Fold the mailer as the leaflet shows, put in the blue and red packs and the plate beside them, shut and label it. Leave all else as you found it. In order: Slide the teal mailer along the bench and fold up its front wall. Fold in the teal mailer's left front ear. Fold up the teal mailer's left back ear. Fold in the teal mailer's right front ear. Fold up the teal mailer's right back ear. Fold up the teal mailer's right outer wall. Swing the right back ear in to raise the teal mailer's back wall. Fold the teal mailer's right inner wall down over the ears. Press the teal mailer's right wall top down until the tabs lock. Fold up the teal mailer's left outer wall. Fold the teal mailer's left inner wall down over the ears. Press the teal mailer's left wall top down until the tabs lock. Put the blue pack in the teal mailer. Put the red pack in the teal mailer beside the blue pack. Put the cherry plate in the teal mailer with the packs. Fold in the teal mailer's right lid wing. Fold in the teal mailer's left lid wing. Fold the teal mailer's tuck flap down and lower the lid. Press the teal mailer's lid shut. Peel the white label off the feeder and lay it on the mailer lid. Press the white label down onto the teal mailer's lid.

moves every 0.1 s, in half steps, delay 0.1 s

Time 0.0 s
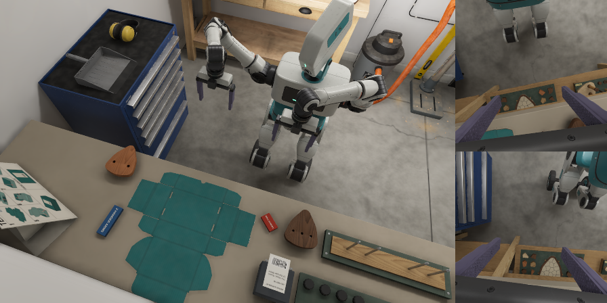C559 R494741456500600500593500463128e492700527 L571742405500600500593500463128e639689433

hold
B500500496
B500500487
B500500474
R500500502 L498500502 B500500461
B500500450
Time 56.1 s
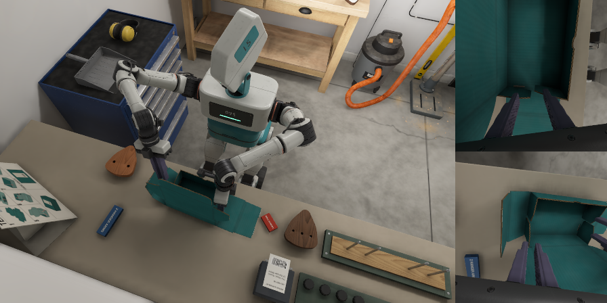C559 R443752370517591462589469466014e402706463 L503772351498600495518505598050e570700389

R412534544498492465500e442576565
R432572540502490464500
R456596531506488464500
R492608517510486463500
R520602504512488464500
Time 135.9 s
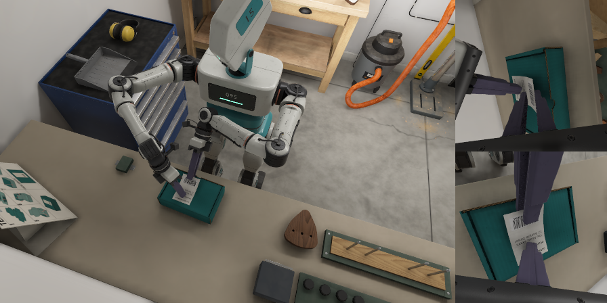C559 R464769358534591476564459435000e403705440 L470764376473570434525571565016e549711377

R500502502 L533468516503506497500e529450500
R501482506 L572456490506514493500e592450484
R508474520 L600452465506518493500
R518480539 L609460453505518495500
R515504542 L609472445505518495500
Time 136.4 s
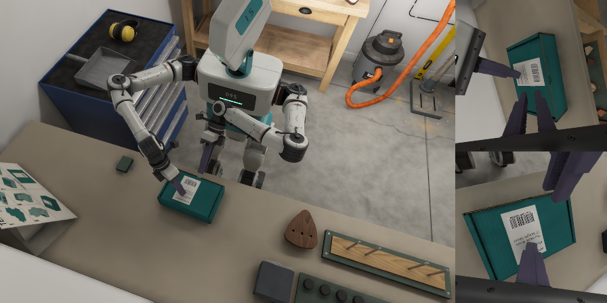C559 R464767360534591476564459435000e403703441 L485754376470573438534569565016e566700374

R509530525 L606480438506518493500e670530518
R504534509 L607486436506516493500
R500518502 L605490434505516495500
R500500502 L604490431506522493500
R501482506e504484501 L604494431508528494500
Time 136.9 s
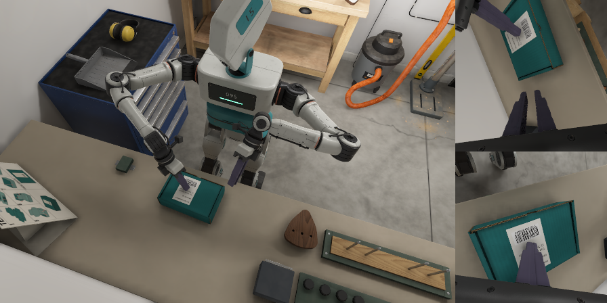C559 R467770366534591475564458435000e400704444 L515748360463577448547564561016e612708382

R508472520 L579494448505524495500
R517478541 L538496478501512496500
R515504540
R507532524
R504538509
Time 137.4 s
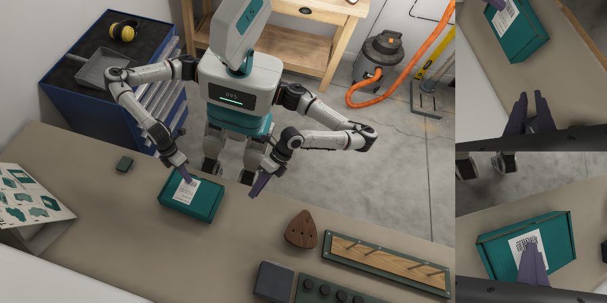C559 R469767373534591476564459435000e399701447 L531747350459580458559559555016e629713394

R502520502
hold
L500502498
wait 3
L500502498
hold
hold
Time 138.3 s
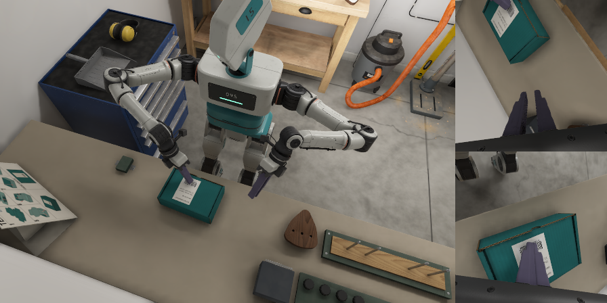C559 R470770374534591476564459435000e398703448 L531747350459581457559559555016e629713394

L498500498
hold
R502504500502500500540 L500500498500500500534
R500476500502500500540
R497442503500500498540 L500500500
R477416519500500498540e491468533
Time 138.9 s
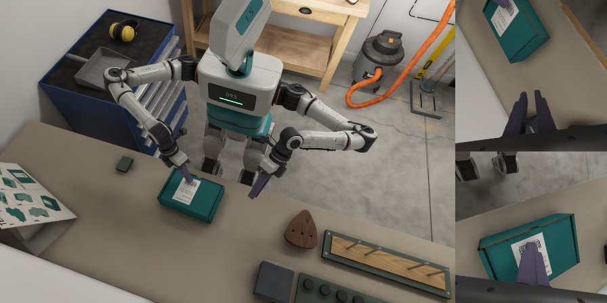C559 R470766374534591476564459435000e398702448 L531747349459581457559559555016e629713394

R452412538500500500540
R430424556500500500521
R413442568
R403460574
R408474571e471520592
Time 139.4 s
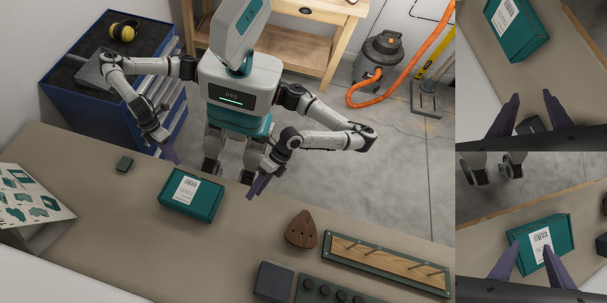C559 R452746388535591475563458435050e391698465 L531747349459580457559559555050e629713394

R443488544
R480498516
hold
hold
hold
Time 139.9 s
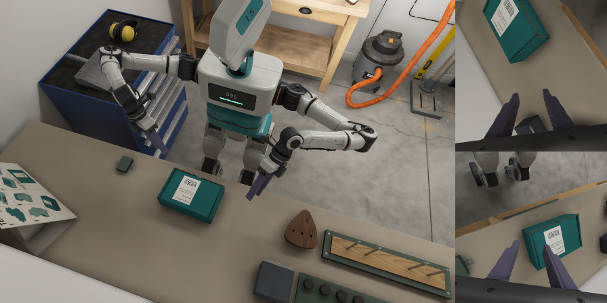C559 R442744396535591476563458435050e387701478 L531747349459581457559559555050e629713394

hold
hold
L500498502
hold
hold
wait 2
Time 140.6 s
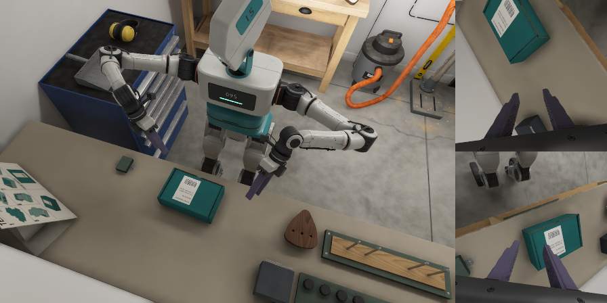C559 R442744396534591476563459435050e387701478 L531747350459581457559559555050e629713393

hold
hold
hold
hold
hold
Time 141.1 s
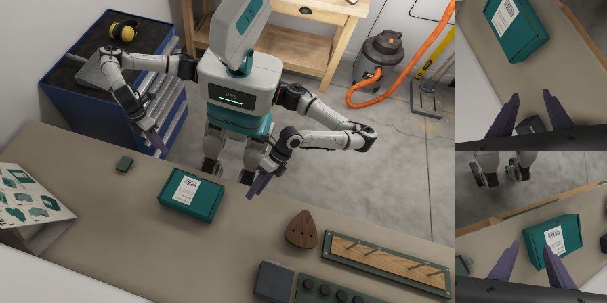C559 R442744396534591476563459435050e387701478 L531747350459581457559559555050e629713393

done
